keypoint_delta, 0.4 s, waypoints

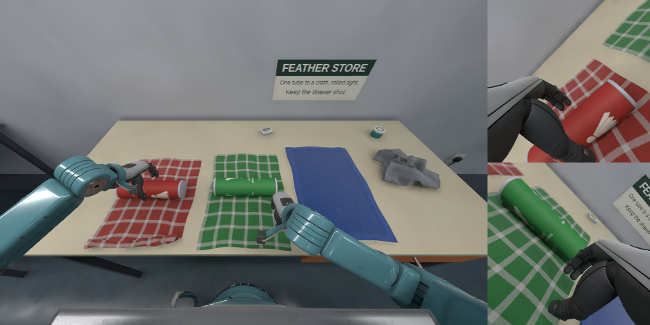R 106 505 215, 0 100 2, 0 -2 100, 49, tips 15 15 125, 21 79 126, 4 79 125. L -326 477 312, 0 100 0, 0 0 -100, 80, tips 15 0 125, 21 -94 126, 4 -96 125. Base. Head 0 49. Camera 1372, 0 75 66, 100 0 0

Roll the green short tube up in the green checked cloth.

R498507492499499495499499504t500500500i500500500m500500500 L573506464500500508500500491t500497500i500503501m500507500
